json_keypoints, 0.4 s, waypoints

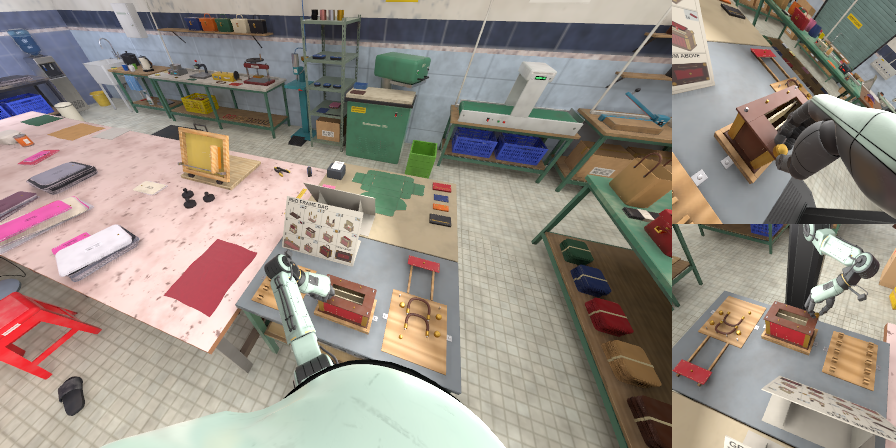R 476 261 155, 0 0 -100, 40 -92 0, 14, tips 13 40 147, 31 72 149, 9 74 150, -13 50 70. Base. Head 23 46. Camera 104 31 1011, 64 27 -72, 39 -92 0
{"arm": {"points": [476.0, 261.2, 274.7, 469.2, 276.8, 154.7, 482.9, 245.6, 154.7], "thumb": [13.4, 39.7, 147.4], "index": [30.9, 71.6, 148.8], "middle": [8.7, 74.1, 149.7], "ring": [-13.4, 49.7, 69.6]}, "base": [0.0, 0.0, 0.000], "head": [0.401, 0.798]}

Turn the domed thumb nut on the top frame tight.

{"arm": {"points": [476.1, 260.6, 274.6, 469.2, 276.1, 154.6, 482.8, 244.6, 154.6], "thumb": [12.9, 38.8, 147.5], "index": [30.9, 72.8, 148.9], "middle": [8.6, 75.0, 149.7], "ring": [-13.4, 49.5, 70.4]}, "base": [-0.9, 0.0, 0.000], "head": [0.392, 0.798]}
